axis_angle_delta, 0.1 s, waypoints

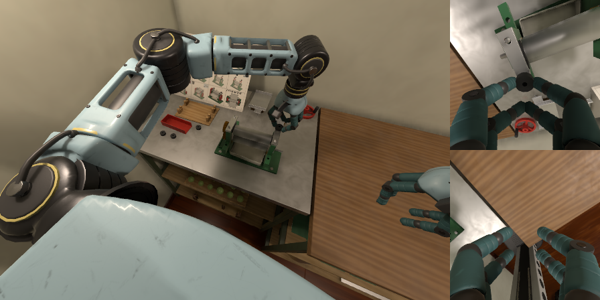R 371 -266 214, 0 0 -100, -51 -86 0, 32, tips 19 -24 131, 19 24 131, -19 24 131, -19 -25 131. L 534 34 175, 12 -3 -99, 25 97 0, 17, tips 19 16 130, 19 -17 130, -19 -5 126, -19 5 126. Base. Head 29 56. Camera 117 33 556, 49 27 -83, 48 -88 0

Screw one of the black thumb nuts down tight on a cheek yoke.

right position: 0.0 0.0 0.0; rotation: -0.87 0.48 0.08 0.7; gripper: 3.2; thumb: 0.0 -0.1 0.0; index: 0.0 0.0 0.0; middle: 0.0 0.1 0.0; ring: 0.0 -0.1 -0.1
left position: -0.7 -1.1 0.1; rotation: -0.01 0.00 -1.00 39.4; gripper: 0.2; thumb: 0.0 -2.4 -1.2; index: 0.0 3.7 -2.1; middle: 0.0 2.2 -1.4; ring: 0.0 -2.2 -1.3
base: 0.0 0.0 0.0
head: -1.0 0.0
